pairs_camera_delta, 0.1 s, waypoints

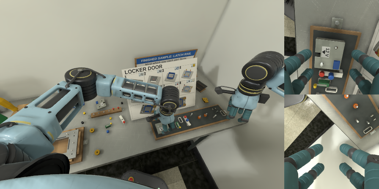R 378 79 454, 23 70 68, 48 -68 54, 26, tips 18 -21 131, 19 21 131, -19 21 131, -19 -21 131. L 106 150 572, 3 62 78, -37 -72 59, 63, tips 18 39 131, 19 -40 131, -19 -39 131, -19 39 131. Base. Camera 613, 0 -63 -77

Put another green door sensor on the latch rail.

R: position x=-20 y=-1 z=-36 rotation rx=-0.8 ry=+0.2 rz=+0.5 grip=-1 index index_x=+0 index_y=+0 index_z=+0 middle middle_x=+0 middle_y=+0 middle_z=+0 ring ring_x=+0 ring_y=+0 ring_z=+0 | L: position x=-18 y=-67 z=-43 rotation rx=+4.1 ry=-13.1 rz=-25.4 grip=+1 thumb thumb_x=+0 thumb_y=-1 thumb_z=+0 index index_x=+0 index_y=-1 index_z=+0 middle middle_x=+0 middle_y=+0 middle_z=+0 ring ring_x=+0 ring_y=+0 ring_z=+0 | base forward=+0 left=+1 turn_left=+0.0
